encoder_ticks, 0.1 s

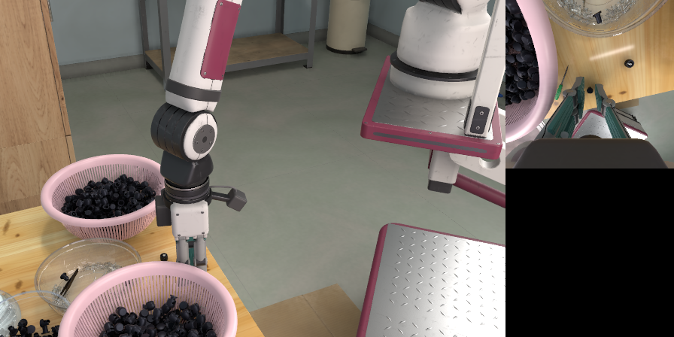R joints -47 61 8 99 -19 21 40, 656 414 32, 1 0 -100, 48 -88 0, 18. Torso joints 252. Camera 367 989 608, 27 -81 -52, -95 -32 2
1508,2742,2134,3174,1830,2288,2505,18,252

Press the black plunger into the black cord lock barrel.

1512,2750,2135,3175,1830,2273,2501,18,252
